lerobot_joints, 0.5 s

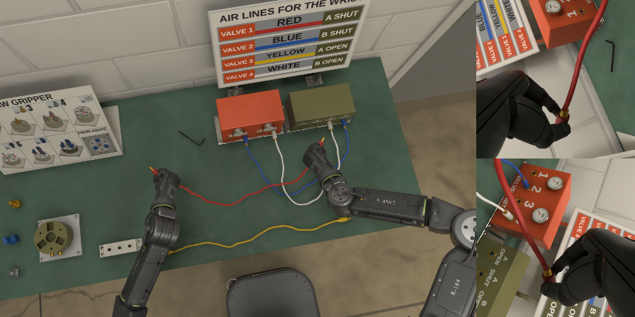R joints 102 43 -124 111 12 -52 35, 618 -175 223, 70 -48 -53, 56 83 -2, 3, tips 13 28 104, 13 49 106, 6 38 52, -8 36 47, -18 35 42. L joints 33 50 -31 108 24 -53 -32, 623 300 231, 67 52 -53, -59 80 3, 2, tips 13 -29 104, 14 -50 105, 5 -38 53, -8 -36 47, -18 -35 43. Torso joints 850. Base. Camera 383 110 1263, 23 -4 -97, -18 -98 0
{"right_j1.pos": 101.8, "right_j2.pos": 42.5, "right_j3.pos": -123.7, "right_j4.pos": 110.7, "right_j5.pos": 12.1, "right_j6.pos": -51.9, "right_j7.pos": 35.0, "right_grip.pos": 4, "right_thumb_x.pos": 12.8, "right_thumb_y.pos": 27.9, "right_thumb_z.pos": 104.3, "right_index_x.pos": 13.0, "right_index_y.pos": 49.4, "right_index_z.pos": 105.7, "right_middle_x.pos": 5.6, "right_middle_y.pos": 37.5, "right_middle_z.pos": 52.5, "right_ring_x.pos": -8.2, "right_ring_y.pos": 35.9, "right_ring_z.pos": 46.9, "right_little_x.pos": -18.3, "right_little_y.pos": 35.1, "right_little_z.pos": 42.4, "left_j1.pos": 32.8, "left_j2.pos": 49.8, "left_j3.pos": -31.1, "left_j4.pos": 108.3, "left_j5.pos": 24.5, "left_j6.pos": -52.7, "left_j7.pos": -32.4, "left_grip.pos": 3, "left_thumb_x.pos": 13.2, "left_thumb_y.pos": -28.6, "left_thumb_z.pos": 103.8, "left_index_x.pos": 13.6, "left_index_y.pos": -49.6, "left_index_z.pos": 105.3, "left_middle_x.pos": 5.3, "left_middle_y.pos": -37.6, "left_middle_z.pos": 52.8, "left_ring_x.pos": -8.1, "left_ring_y.pos": -35.9, "left_ring_z.pos": 47.1, "left_little_x.pos": -18.3, "left_little_y.pos": -35.2, "left_little_z.pos": 42.9, "t1.pos": 849.6, "forward.pos": 0.0, "left.pos": 0.0, "turn_left.pos": 0.0}

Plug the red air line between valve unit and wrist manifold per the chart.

{"right_j1.pos": 103.1, "right_j2.pos": 56.3, "right_j3.pos": -124.1, "right_j4.pos": 117.9, "right_j5.pos": 1.9, "right_j6.pos": -37.0, "right_j7.pos": 27.6, "right_grip.pos": 0, "right_thumb_x.pos": 14.7, "right_thumb_y.pos": 43.0, "right_thumb_z.pos": 98.8, "right_index_x.pos": 15.6, "right_index_y.pos": 34.3, "right_index_z.pos": 99.9, "right_middle_x.pos": 5.6, "right_middle_y.pos": 37.6, "right_middle_z.pos": 52.5, "right_ring_x.pos": -8.3, "right_ring_y.pos": 36.0, "right_ring_z.pos": 46.8, "right_little_x.pos": -17.8, "right_little_y.pos": 34.3, "right_little_z.pos": 43.0, "left_j1.pos": 33.0, "left_j2.pos": 48.8, "left_j3.pos": -35.7, "left_j4.pos": 116.9, "left_j5.pos": 27.6, "left_j6.pos": -49.1, "left_j7.pos": -38.1, "left_grip.pos": 0, "left_thumb_x.pos": 16.2, "left_thumb_y.pos": -55.1, "left_thumb_z.pos": 91.0, "left_index_x.pos": 18.2, "left_index_y.pos": -22.5, "left_index_z.pos": 91.2, "left_middle_x.pos": 5.3, "left_middle_y.pos": -37.7, "left_middle_z.pos": 53.0, "left_ring_x.pos": -8.1, "left_ring_y.pos": -36.0, "left_ring_z.pos": 46.8, "left_little_x.pos": -18.1, "left_little_y.pos": -35.3, "left_little_z.pos": 43.0, "t1.pos": 847.6, "forward.pos": 0.0, "left.pos": -0.1, "turn_left.pos": 0.0}
